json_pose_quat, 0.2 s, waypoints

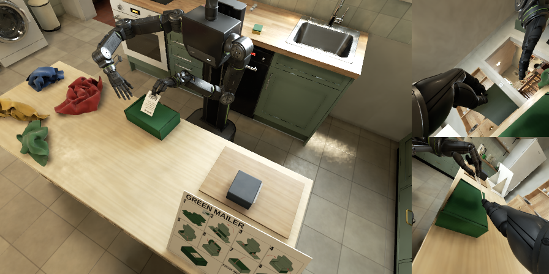R 532 -203 943, -4 12 -99, 28 95 10, 25, tips 46 87 62, 22 120 81, 4 129 85, -15 121 82, -33 104 71. L 476 -28 991, 90 2 -43, -43 8 -90, 0, tips 12 -34 105, 20 -45 105, 6 -43 105, -9 -35 49, -18 -35 45. Base. Camera 1008 641 1769, -50 -32 -81, -59 80 5
{"right": {"position": [0.532, -0.203, 0.943], "rotation": [0.029, -0.141, -0.988, -0.057], "gripper": 0.025, "thumb": [0.046, 0.087, 0.062], "index": [0.022, 0.120, 0.081], "middle": [0.004, 0.129, 0.085], "ring": [-0.015, 0.121, 0.082], "little": [-0.033, 0.104, 0.071]}, "left": {"position": [0.476, -0.028, 0.991], "rotation": [0.400, -0.575, 0.618, -0.356], "gripper": 0.000, "thumb": [0.012, -0.034, 0.105], "index": [0.020, -0.045, 0.105], "middle": [0.006, -0.043, 0.105], "ring": [-0.009, -0.035, 0.049], "little": [-0.018, -0.035, 0.045]}, "base": [0.000, 0.000, 0.000]}

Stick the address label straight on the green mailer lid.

{"right": {"position": [0.532, -0.204, 0.943], "rotation": [0.028, -0.142, -0.988, -0.057], "index": [0.022, 0.121, 0.081], "middle": [0.003, 0.128, 0.086], "little": [-0.033, 0.105, 0.070]}, "left": {"rotation": [0.400, -0.574, 0.619, -0.357], "thumb": [0.012, -0.040, 0.103], "index": [0.019, -0.042, 0.105], "middle": [0.005, -0.039, 0.103], "little": [-0.018, -0.035, 0.044]}}
